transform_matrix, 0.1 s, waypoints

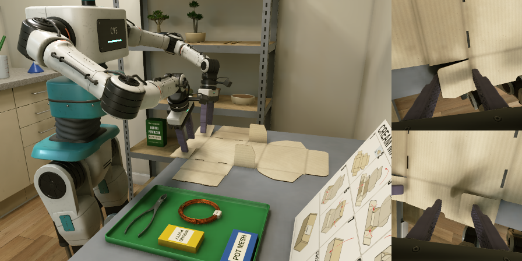R 372 57 34, 6 41 -91, -14 -90 -41, 60. L 405 255 22, -3 -19 -98, -16 -97 20, 61. Base. Camera 626 -1027 454, -19 93 -32, 98 20 -1
right matrix: 0.988 -0.143 0.059 0.372 -0.155 -0.901 0.406 0.057 -0.005 -0.410 -0.912 0.034; gripper: 0.060
left matrix: 0.987 -0.158 -0.029 0.405 -0.161 -0.968 -0.193 0.255 0.002 0.195 -0.981 0.022; gripper: 0.061
base: 0.000 0.000 0.000

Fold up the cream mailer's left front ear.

right matrix: 0.988 -0.141 0.064 0.373 -0.154 -0.896 0.416 0.059 -0.001 -0.421 -0.907 0.028
left matrix: 0.986 -0.158 -0.049 0.405 -0.165 -0.935 -0.315 0.245 0.004 0.318 -0.948 0.041; gripper: 0.060
